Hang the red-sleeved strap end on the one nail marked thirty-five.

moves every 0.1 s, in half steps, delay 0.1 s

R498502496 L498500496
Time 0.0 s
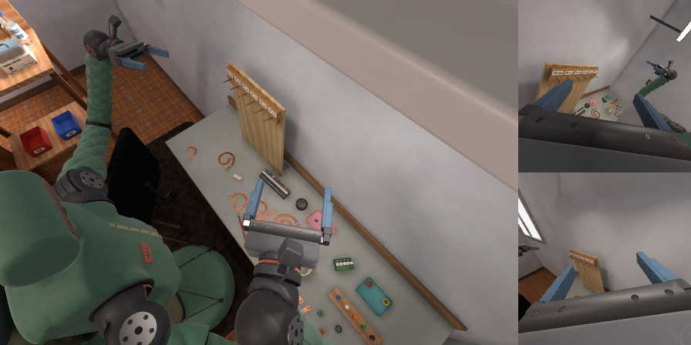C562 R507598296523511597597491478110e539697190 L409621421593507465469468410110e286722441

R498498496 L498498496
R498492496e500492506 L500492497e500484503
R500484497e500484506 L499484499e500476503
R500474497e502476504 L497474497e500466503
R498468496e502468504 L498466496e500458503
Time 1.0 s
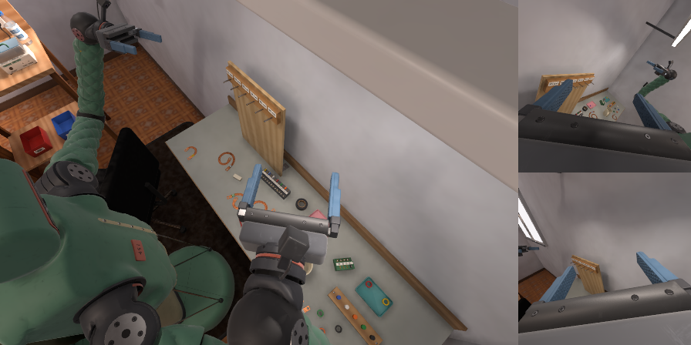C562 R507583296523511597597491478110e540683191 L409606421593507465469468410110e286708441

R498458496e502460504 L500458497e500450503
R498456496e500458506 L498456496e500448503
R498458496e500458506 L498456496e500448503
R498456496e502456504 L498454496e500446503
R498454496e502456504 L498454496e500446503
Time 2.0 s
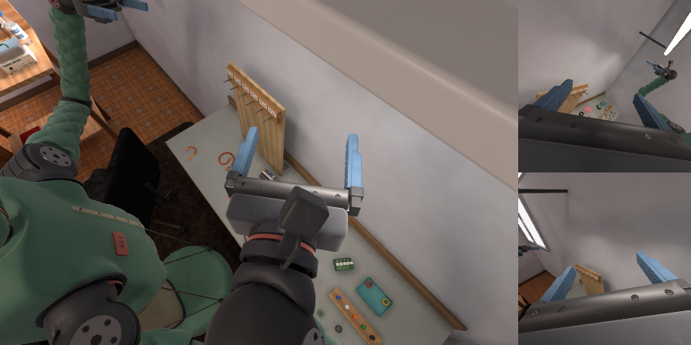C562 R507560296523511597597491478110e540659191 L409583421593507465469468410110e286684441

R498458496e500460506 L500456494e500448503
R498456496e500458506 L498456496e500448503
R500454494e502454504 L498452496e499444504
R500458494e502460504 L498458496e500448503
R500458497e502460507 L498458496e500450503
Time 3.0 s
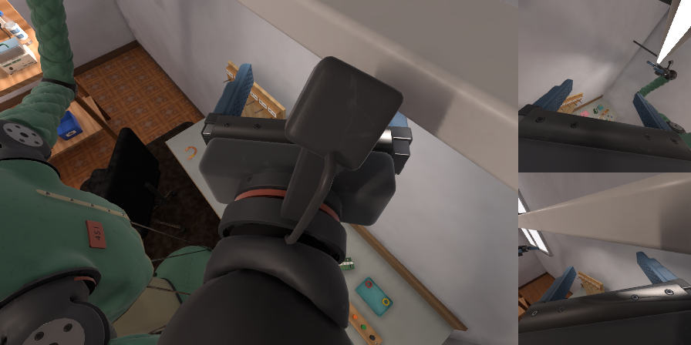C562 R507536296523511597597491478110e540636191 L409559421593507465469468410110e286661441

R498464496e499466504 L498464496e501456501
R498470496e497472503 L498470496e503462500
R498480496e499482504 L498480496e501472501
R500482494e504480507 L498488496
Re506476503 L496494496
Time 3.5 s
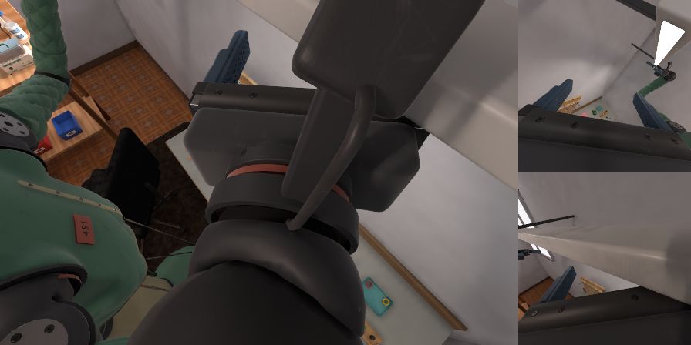C562 R507530297523508597597494477110e539630191 L409552421593507465469468410110e286653440

hold
hold
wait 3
R501494490487498493500
R504496490487496493500
R508498488486496495500e501474484
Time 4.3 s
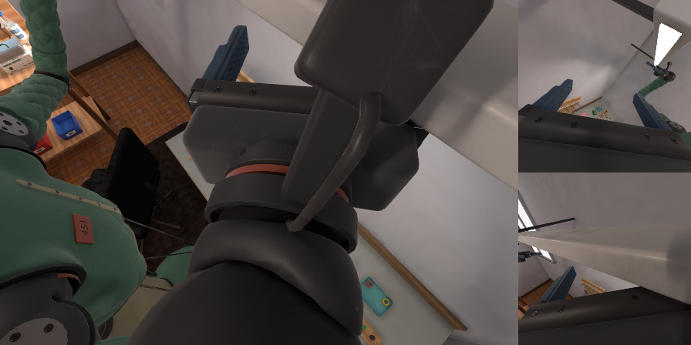C562 R506529297523506597597495477110e538630191 L409551421593507465469468410110e286652440

R512500487487494496500e496474477
R516502485489492498500e495484473
R521504484487492499500e495484473
R522508485489490500500e494488475
R521510484490490502500e490492469
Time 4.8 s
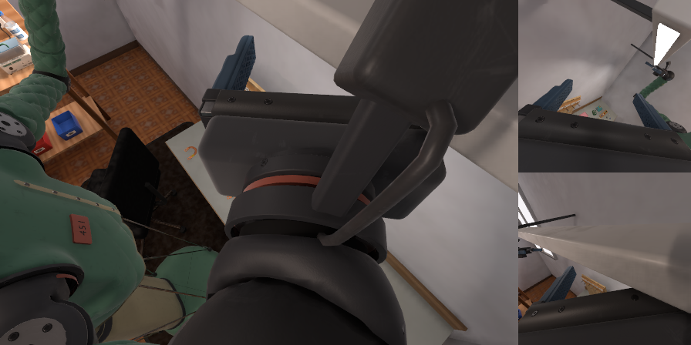C562 R509530295520509597598494480110e536630185 L409551421593507465469468410110e286651441

R518512484492488503500e488496466
R514510483496488504500e483498460
R514512483497490506500e482502461
R515510481499490507500e480502457
R518508481502490507500e477500457
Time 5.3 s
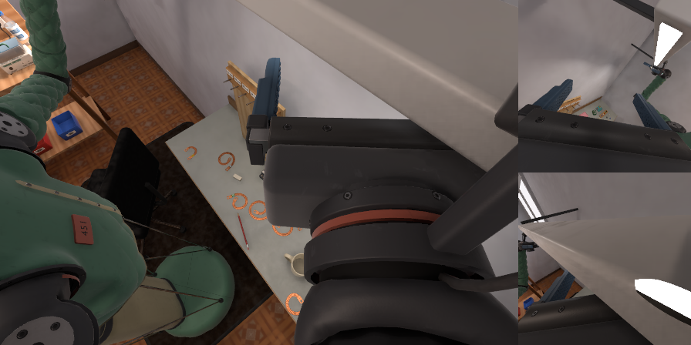C562 R514533292511514598599498489110e532631174 L409551421593507465469468410110e286652440

R521508478502490507500e476500453
R522508477503490508500e473494453
R521508478503492508500e471490449
R522510479506490508500e472498454
R522514482509486508500e472502460
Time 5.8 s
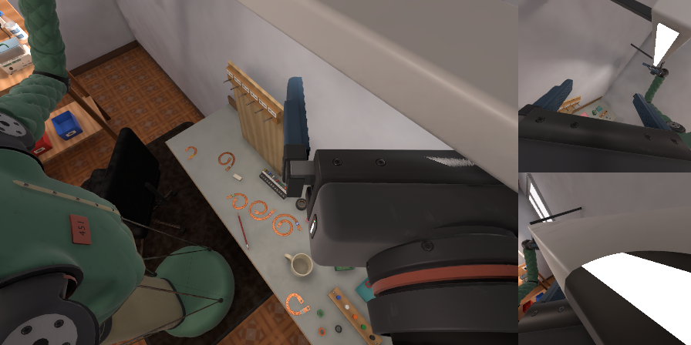C562 R517534287504515599600502496110e524628159 L408551421593507465469468410110e286652440

R519520485510484510500e475512468
R518528490512482511500e481528482
R514536494515480511500e483534489
R511538500520478511500e487548499
R509542505525476515500e493564507
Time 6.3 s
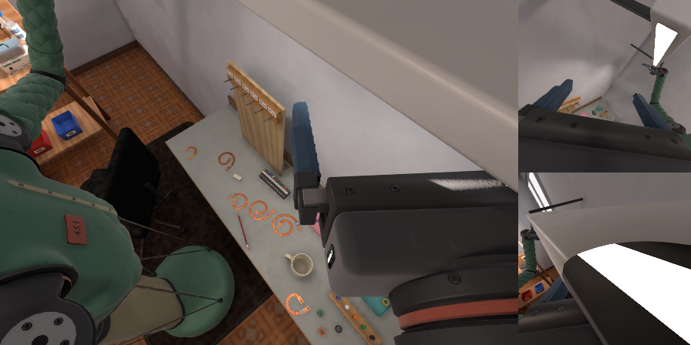C562 R518536284500521598600497500110e514617142 L407551421593507465469468410110e286650441

R506544511532476516500e499582516
R511508494500500500500e496478493 L510502498
Re515510514
hold
R493490510
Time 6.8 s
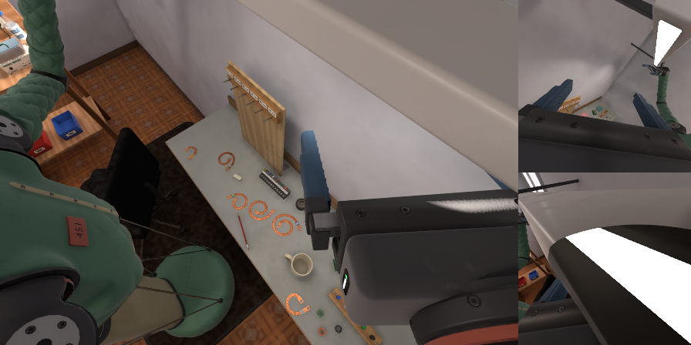C562 R521540281502531595600491501110e505602132 L410552420593507465469468410110e286651441

hold
R483498503512496508460
R483502495
R480504487
R471502475
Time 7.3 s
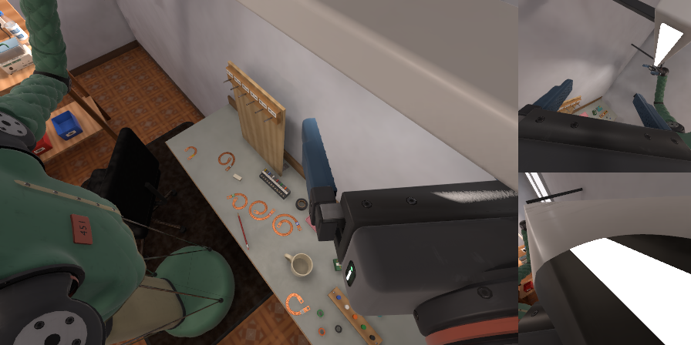C562 R519538282498527596600496503095e508607135 L409552422593507465469468410110e286652440

R462500464
R458502458
R459510456
R468538467
R480568481
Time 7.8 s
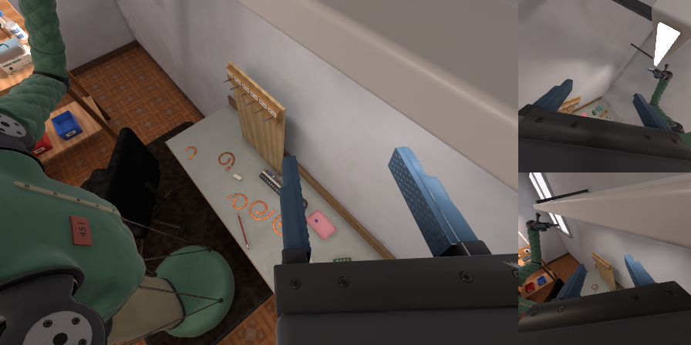C562 R510539273499523597600496502070e511622140 L409551421593507465469468410110e286652440

R490592493
R496604496499498499500
R500606500
R504606507
R509606520
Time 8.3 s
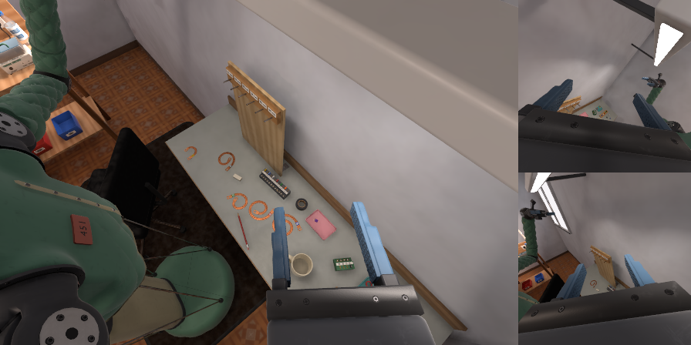C562 R509564272499523597600495503070e508655152 L409552421593507465469468410110e286652440

R515598533
R521592547
R527588559
R529580563
R529578563
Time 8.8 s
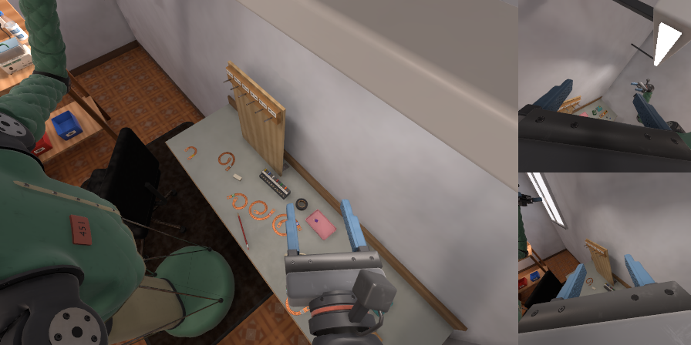C562 R514588284498524597600495503070e498676158 L409552421593507465469468410110e286652440

R529580563
R530582564
R532580563
R532576563
R529570557
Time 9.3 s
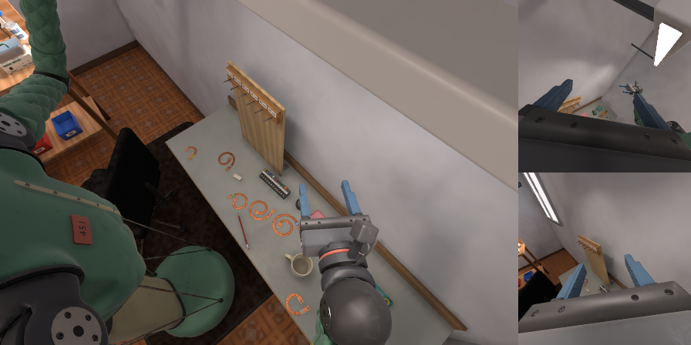C562 R522608301498524597600495503070e494685164 L409552421593507465469468410110e286652440

R526562549
R520550538
R515540528
R511528518
R507520510
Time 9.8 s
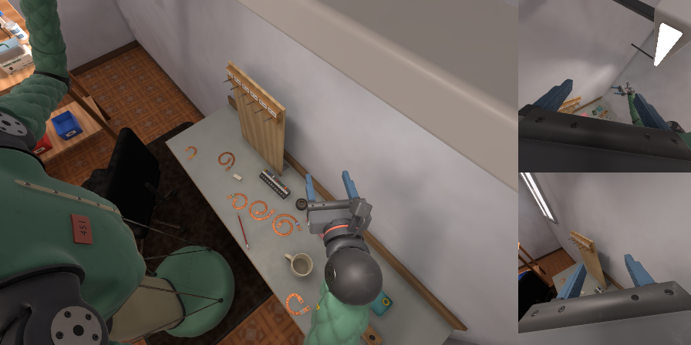C562 R528622313498524597600495503070e493691171 L409552421593507465469468410110e286652440

R503510503
hold
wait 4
R498502493
hold
hold
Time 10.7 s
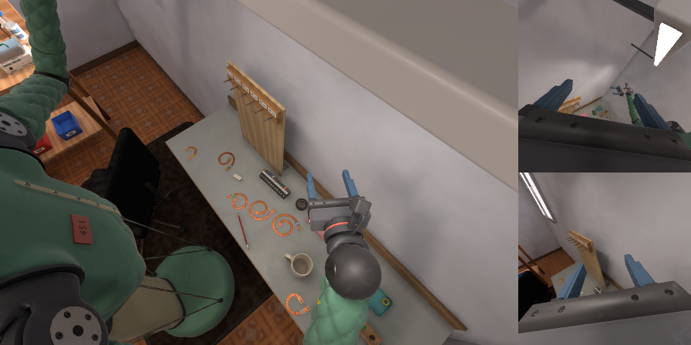C562 R529623314498524597600495503070e492692172 L409552421593507465469468410110e286652440

hold
hold
R499500499503500500500
R493500504506498500500e504500507
R486500512508494500500e506500508
R479498519511490500500e507500510
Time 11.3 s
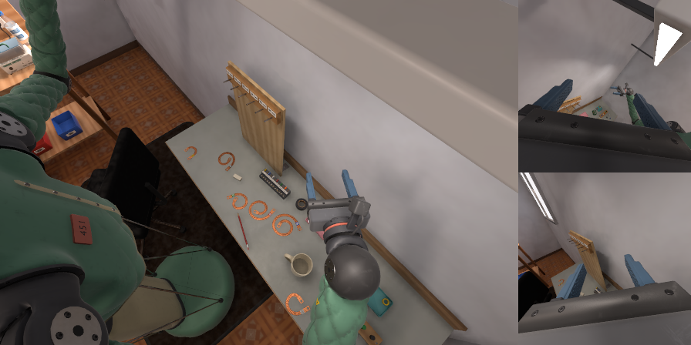C562 R528623315498522597600495503070e492692172 L409552421593507465469468410110e286652440

R475498526516488501500e507502512
R471496531520488502500e505502513
R470496535524488503500e505504513
R469496536526488505500e505506515
R470496538529490508500e503508517
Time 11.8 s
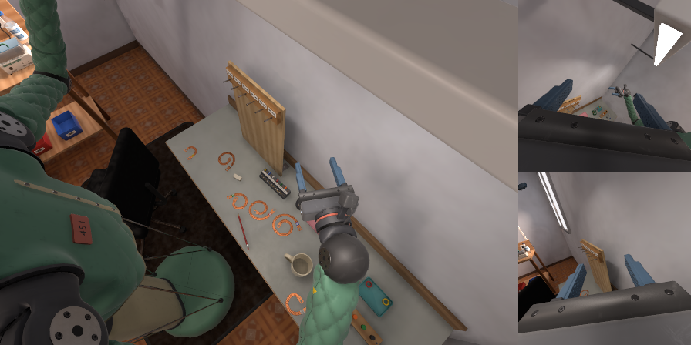C562 R522622323488507599599495512070e492693173 L409552421593507465469468410110e286652440

R473496541533494509500e503508517
R477500542533498512500e503508517
R484506540532502513500e502508518
R493512540530506517500e501510520
R501524540528512520500e501510520
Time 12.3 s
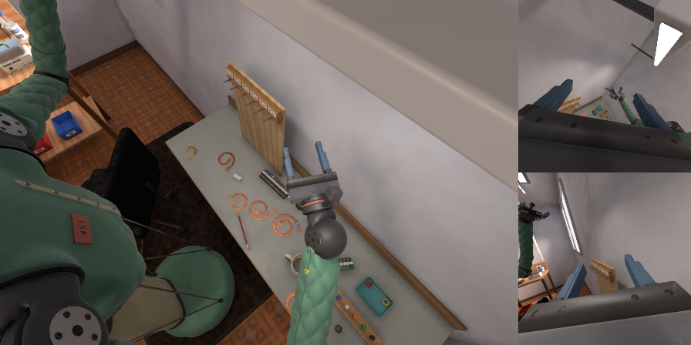C562 R516621334484480597599500516070e492694175 L409552421593507465469468410110e286652440

R508538541522518523500e502510521
R514554541515524525500e502510518
R518572539509528525500e502508518
R520590538501530525500e503504517
R520612538491532527500e506502517
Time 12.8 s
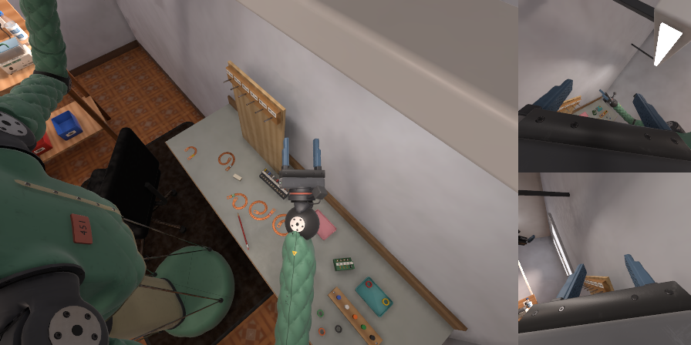C562 R518632346507462592598518500070e491698179 L409552421593507465469468410110e286652440

R515628533481534526500e508500515
R509650528473534526500e509500514
R498658520464532524500e510498515
R486668512457528523500e510500515
R476674502453524521500e510500515
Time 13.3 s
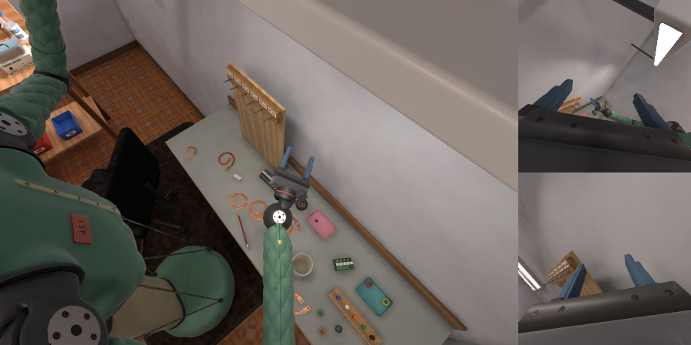C562 R521667355541484590587536467070e489700182 L409552421593507465469468410110e286652440

R466676493450520519500e508502515
R457668482447514516500e508500515
R448660473445510515500e508500515
R445646465447506513500e508502515
R444632461451504512500
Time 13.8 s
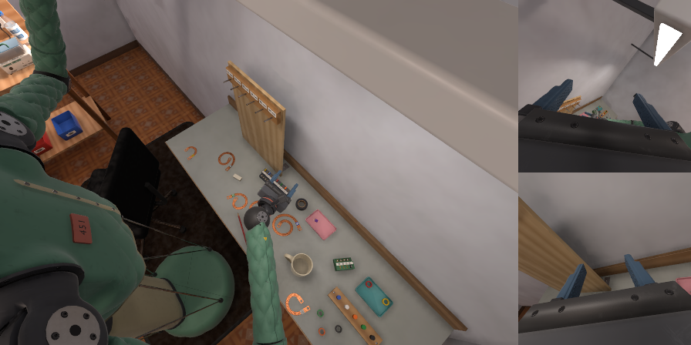C562 R512710353554530579574527439070e489701184 L409552421593507465469468410110e286652440

R445616457455500510500
R448600456459498508500
R453584459463498507500
R459568465469498507500
R469548471476498505500
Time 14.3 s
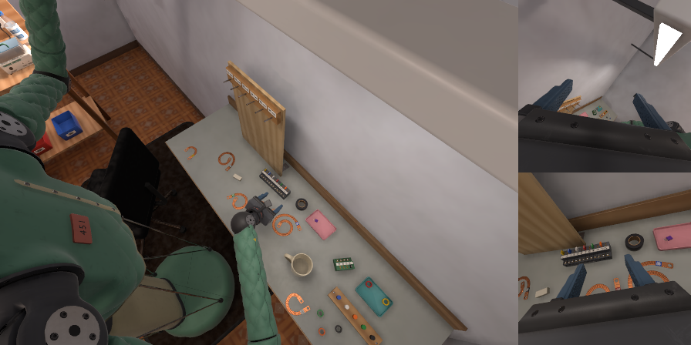C562 R498739343551561560573507432070e489702185 L409552421593507465469468410110e286652440

R478532479485498505500
R487518488492498503500
R496508493
hold
hold
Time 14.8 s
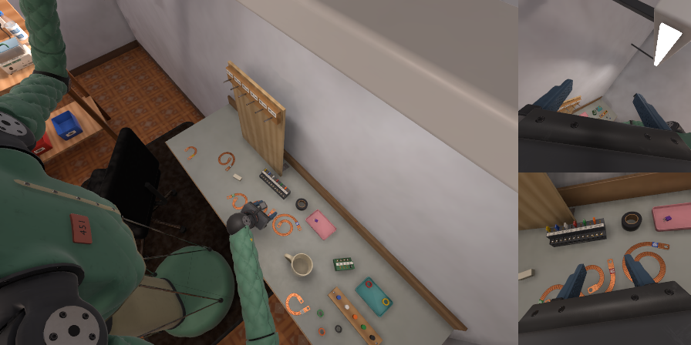C562 R493747338548570552574500432070e489702186 L409552421593507465469468410110e286652440

hold
hold
R500500500
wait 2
R501504499500500500460
R507516501500500500460
R511532505500500500460
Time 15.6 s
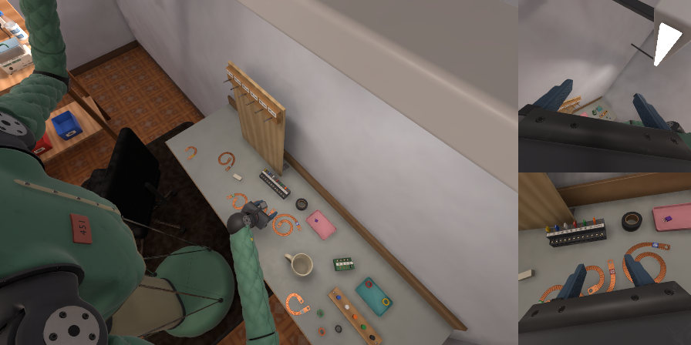C562 R493747339548570552574500432064e489702186 L409552421593507465469468410110e286652440

R517548508500500500470
R520558508e489514515
R516552504
R507540501
R503526500
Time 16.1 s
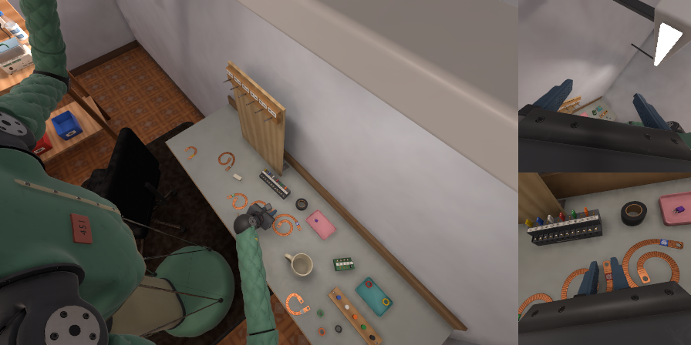C562 R497759341548570552574500432023e487705188 L409552421593507465469468410110e286652440

R501516499
R500506497
hold
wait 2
R500502497
R499506499
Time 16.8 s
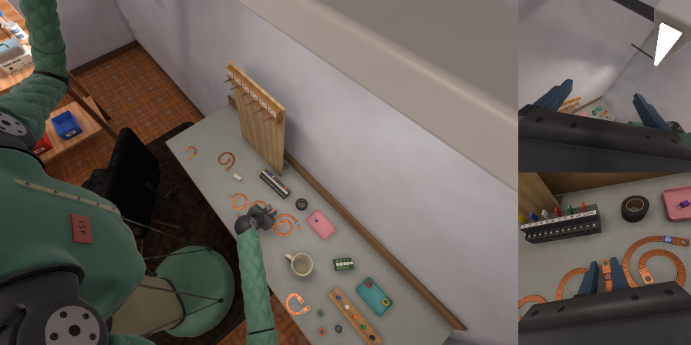C562 R498762341548570552574500432023e486705188 L409552421593507465469468410110e286652440

R499508499
R499508499
R501506499
R500506497
R500500497
hold
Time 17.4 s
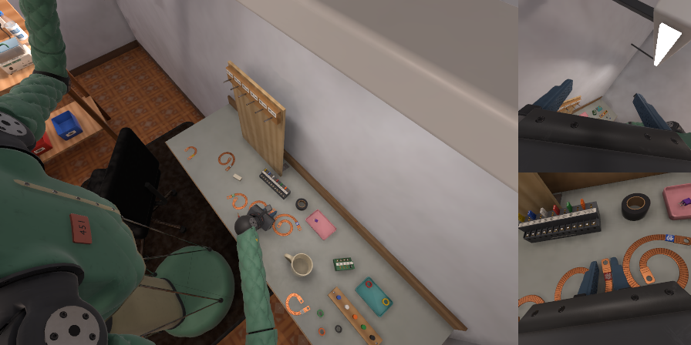C562 R498763341548570552574500432023e486706189 L409552421593507465469468410110e286652440

hold
hold
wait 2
R500502497500500500477
hold
hold
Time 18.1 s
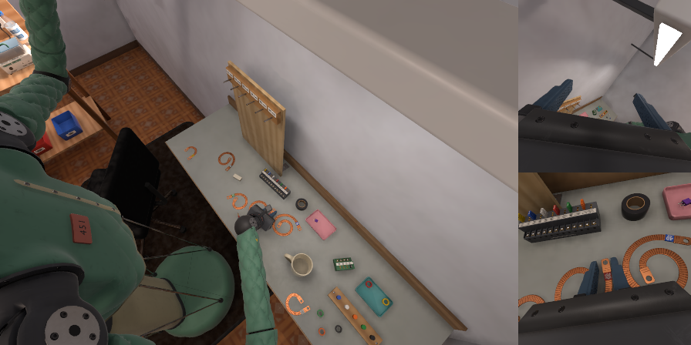C562 R498763341548570552574500432019e486706189 L409552421593507465469468410110e286652440

hold
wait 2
R499490499
R499476499
R500458497
R498444496501500499500
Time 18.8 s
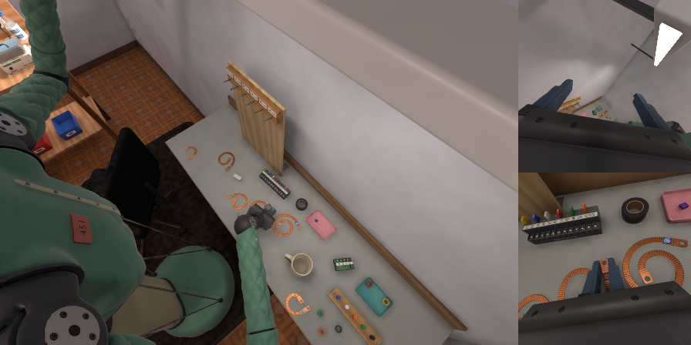C562 R497760341548570552574500432014e487705188 L409552421593507465469468410110e286652440

R497426497505502494500
R496410496511502488500
R496398496518504481500
R494388495523504475500
R494384495525504474500e488504486
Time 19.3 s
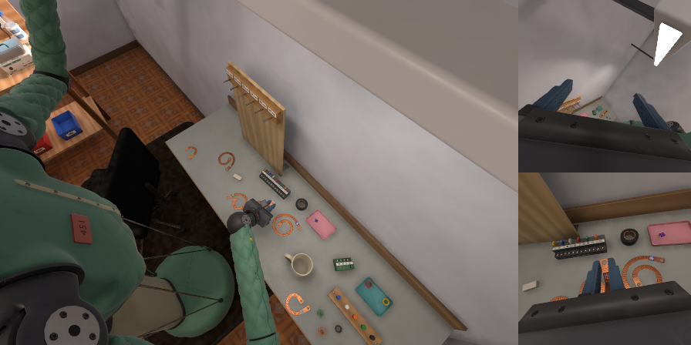C562 R497737341556560557572499431014e489702186 L409552421593507465469468410110e286652440

R497382494526504472500
R497382494527506474500
R496382496527506474500
R496378496526506472500
R496382496526506472500
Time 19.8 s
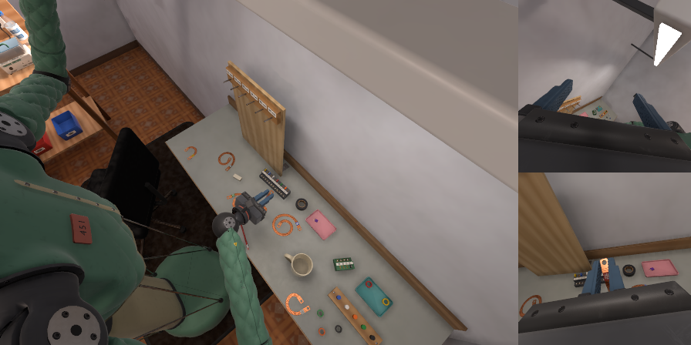C562 R496706340569532565569498428014e486703182 L409552421593507465469468410110e286652441

R494382497526504472500
R490378502526504472500
R488378507526504472500
R486386515526506472500
R478388526527506474500
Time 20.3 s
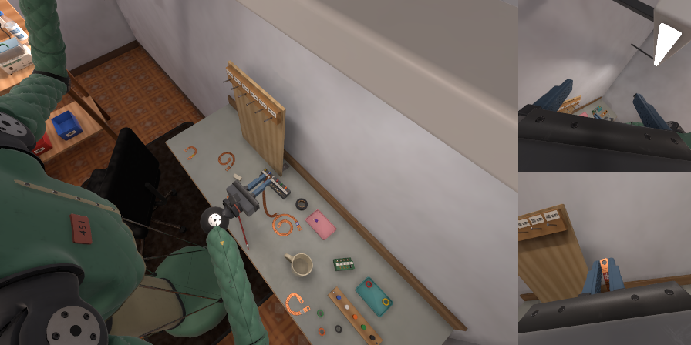C562 R494675341576500566566499424014e486705186 L409552421593507465469468410110e286652441

R470396538527504474500e497530588
R459410552526504472500e494534606
R451432567525504474500e485536618
R445462580523504475500e473538623
R442486585523504475500e470530617
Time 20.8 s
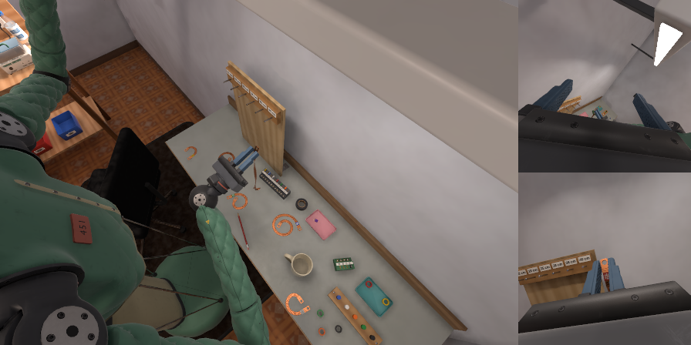C562 R484652354575469558562501421014e483714208 L409552422593507465469468410110e286652441

R444500592523504475500e473524617
R452508592522504477500e481514614
R473514584518502481500
R494514574514502485500
R512514558507500493500
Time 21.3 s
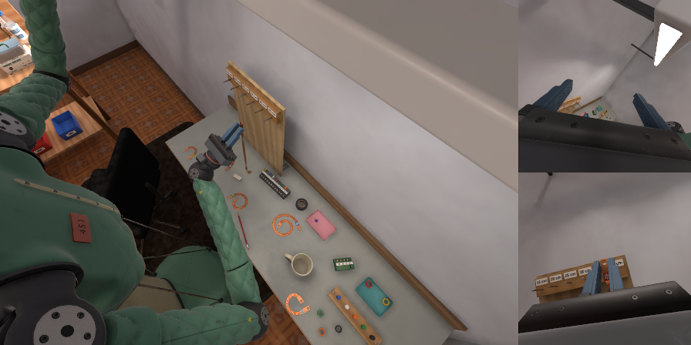C562 R473653378568444548559504420014e476719236 L409552422593507465469468410110e286651441

R521514545
R522512526
R516508515
R507504504
hold
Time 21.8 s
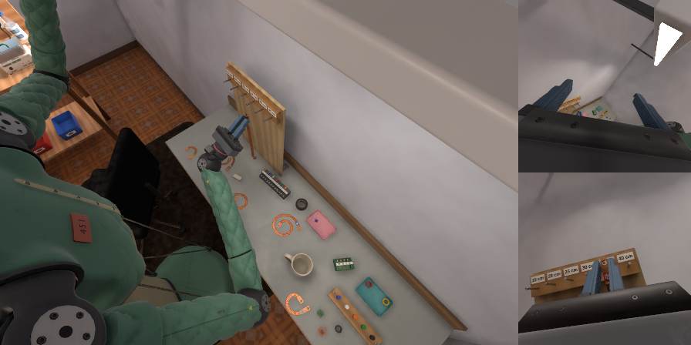C562 R477656388567442547560504420014e477718245 L409552421593507465469468410110e286651441

hold
hold
hold
R500502494
hold
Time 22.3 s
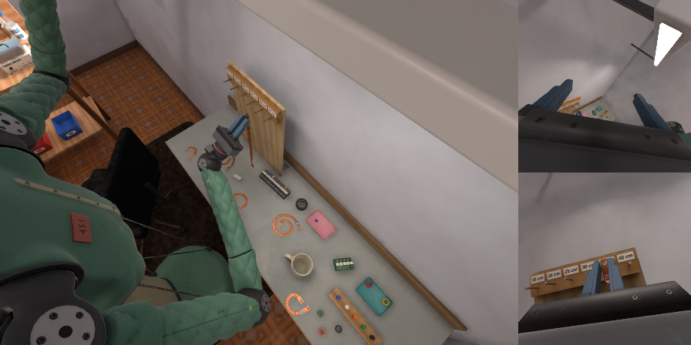C562 R478656388567442547560504420014e477718245 L409552421593507465469468410110e286651441

hold
hold
hold
hold
hold
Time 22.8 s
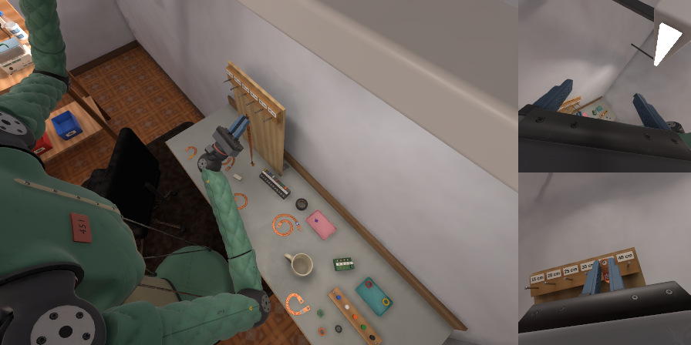C562 R478656387567442547560504420014e477718244 L409552421593507465469468410110e286651441

hold
hold
hold
hold
hold
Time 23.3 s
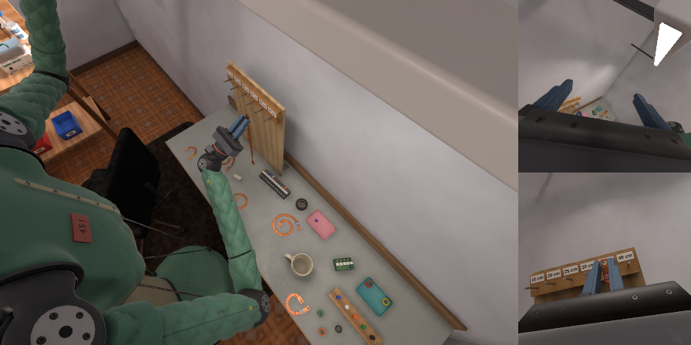C562 R478656387567442547560504420014e477718244 L409552421593507465469468410110e286651441

hold
hold
hold
hold
hold
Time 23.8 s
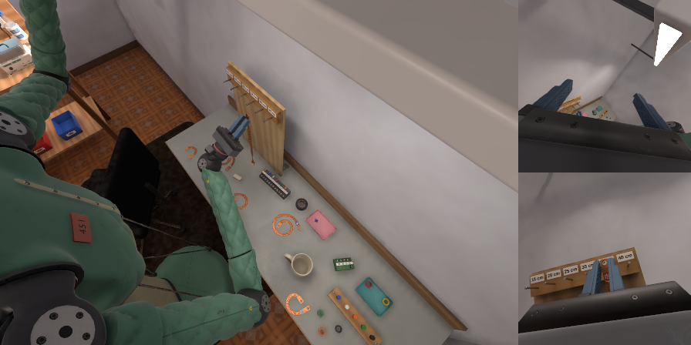C562 R478656387567442547560504420014e477718244 L409552421593507465469468410110e286651441

hold
R509504503
R517508511e512492517
R522508515e515490519
R520508513
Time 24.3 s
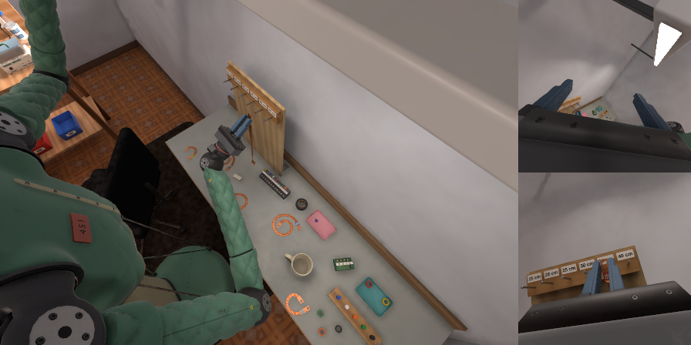C562 R480657389567442547559504420014e478717245 L409552421593507465469468410110e286651441

R516504509
R511502505
hold
hold
hold
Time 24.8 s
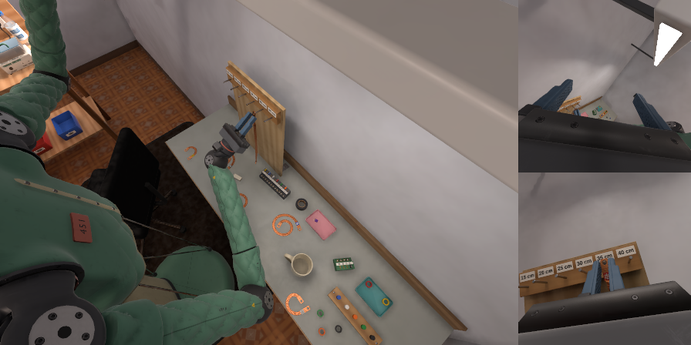C562 R483658392567442547560504420014e480716247 L409552421593507465469468410110e286651441

R500502497
hold
hold
hold
hold
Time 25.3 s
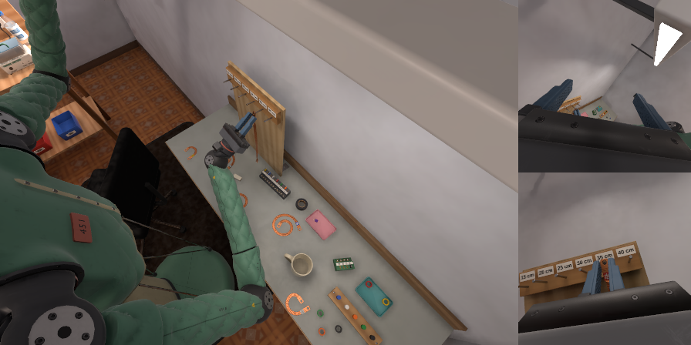C562 R483658392567442547560504420014e480716247 L409552421593507465469468410110e286651441

hold
hold
hold
hold
hold
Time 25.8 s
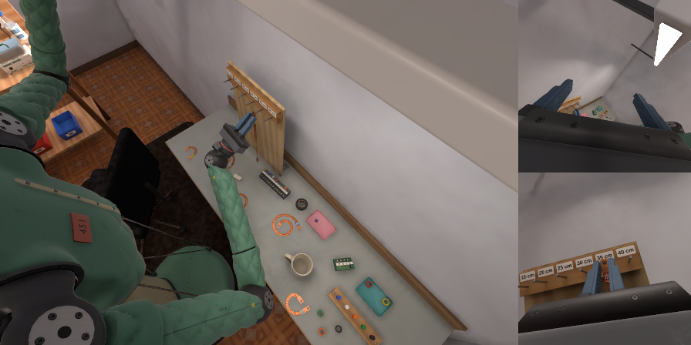C562 R483658392567442547560504420014e480716247 L409552421593507465469468410110e286651441

hold
hold
hold
hold
hold
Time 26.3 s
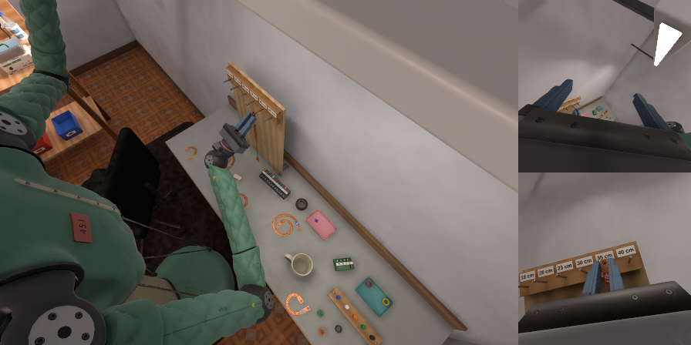C562 R483658392567442547560504420014e480716247 L409552421593507465469468410110e286651441

R501500499
R504500501
R506502503
R507502501
R506502500
